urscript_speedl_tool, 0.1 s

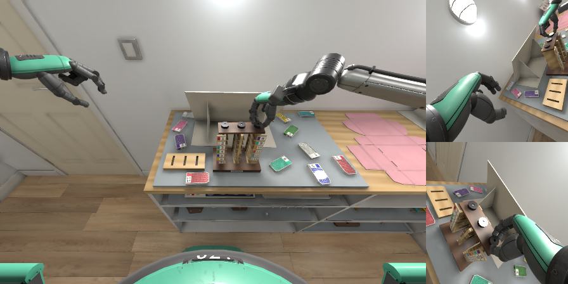R 159 313 376, 0 100 0, -50 0 87, 19, tips 15 31 124, 23 66 125, 6 65 125, -9 41 58, -21 41 52. L -341 206 367, 22 94 26, -61 34 -71, 42, tips 15 -18 125, 24 -76 126, 6 -76 125, -10 -40 66, -21 -39 60. Base. Head 0 45. Camera 543, 0 74 68, 100 0 0

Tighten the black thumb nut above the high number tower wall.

speedl(in_tool([0.005, 0.001, -0.003, 0.08, 0.02, 2.02]), a=5) # right
rq_move(244) # right
set_thumb([0.000, 0.000, 0.000]) # right
set_index([0.000, 0.000, 0.000]) # right
set_middle([0.000, 0.000, 0.000]) # right
set_ring([-0.010, 0.007, -0.014]) # right
set_little([-0.001, 0.011, -0.010]) # right
speedl(in_tool([0.000, 0.000, 0.000, 0.00, 0.00, 0.00]), a=5) # left
rq_move(142) # left
set_thumb([0.000, 0.000, 0.000]) # left
set_index([0.000, 0.000, 0.000]) # left
set_middle([0.000, 0.000, 0.000]) # left
set_ring([0.000, 0.000, 0.000]) # left
set_little([0.000, 0.000, 0.000]) # left
set_base([0.000, 0.000, 0.00])
set_head([0.00, 0.00])
